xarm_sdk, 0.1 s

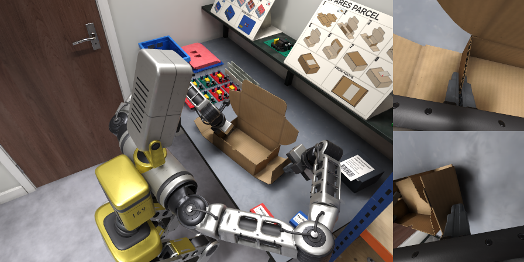R 453 -238 70, -3 47 -88, 6 -88 -47, 0. L 452 79 20, 55 3 -84, 7 -100 1, 2. Base. Camera -149 -515 876, 41 57 -71, 80 -60 -3
right.set_servo_cartesian([452.9, -238.5, 69.6, -151.8, -0.3, 3.6])
right.set_gripper_position(0)
left.set_servo_cartesian([452.1, 78.5, 19.6, 179.5, -33.2, 4.0])
left.set_gripper_position(19)
base.move(0.0, 0.0, 0.0)

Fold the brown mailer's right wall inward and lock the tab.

right.set_servo_cartesian([452.4, -219.6, 81.3, -147.3, 0.0, 3.6])
right.set_gripper_position(232)
left.set_servo_cartesian([452.1, 78.8, 10.7, 179.8, -33.0, 3.8])
left.set_gripper_position(0)
